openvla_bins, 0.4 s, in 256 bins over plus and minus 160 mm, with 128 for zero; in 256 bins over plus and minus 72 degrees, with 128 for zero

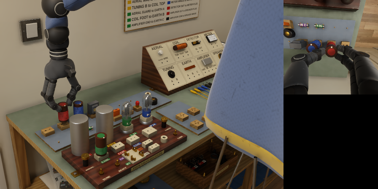R -290 32 1166, -4 90 44, -73 27 -62, 29, tips 0 -27 176, 15 26 178, -15 23 178. Base. Camera 670, 4 -89 -44

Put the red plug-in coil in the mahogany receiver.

128 122 125 128 128 128 22 128 131 127 128 125 127 128 126 127 128 128 128
